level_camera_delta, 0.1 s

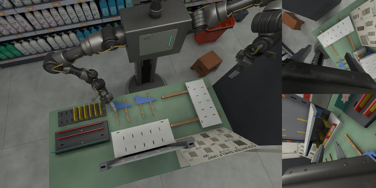R -208 989 259, 47 44 -76, -63 77 5, 33. L 516 681 417, 0 100 0, -52 0 -85, 110. Base. Camera 1109, -1 93 36, 100 1 0

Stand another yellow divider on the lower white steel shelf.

R461495501506490515492 L500500500 B500500500
